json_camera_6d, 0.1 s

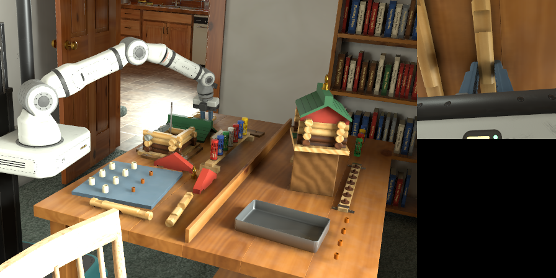R -7 -80 2249, 4 84 54, 93 16 -33, 24. Base. Camera 654, 6 -95 -32
{"arm": {"position": [-0.007, -0.080, 2.249], "rotation": [0.365, -0.513, 0.777, 0.930, 0.165, -0.328], "gripper": 0.024}, "base": [0.000, 0.000, 0.000]}

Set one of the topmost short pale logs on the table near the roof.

{"arm": {"position": [-0.007, -0.079, 2.249], "rotation": [0.365, -0.513, 0.777, 0.930, 0.165, -0.328], "gripper": 0.001}, "base": [0.000, 0.000, 0.000]}
